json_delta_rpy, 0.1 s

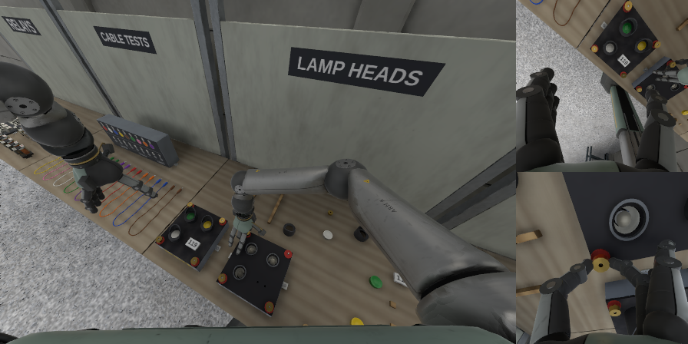R 458 46 85, 0 0 -100, -81 59 0, 19, tips 0 -21 145, 23 85 143, 0 16 147, -23 79 145. L 425 381 390, -1 0 -100, 17 -98 0, 126, tips 0 76 145, 23 -74 147, 0 -74 147, -23 -74 147. Base. Camera 136 2 800, 69 -1 -73, -1 -100 0

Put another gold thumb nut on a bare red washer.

{"right": {"position": {"x": 0.0, "y": 0.2, "z": 1.0}, "rotation": {"roll": 0.0, "pitch": 0.0, "yaw": -11.8}, "grip": 0.04}}
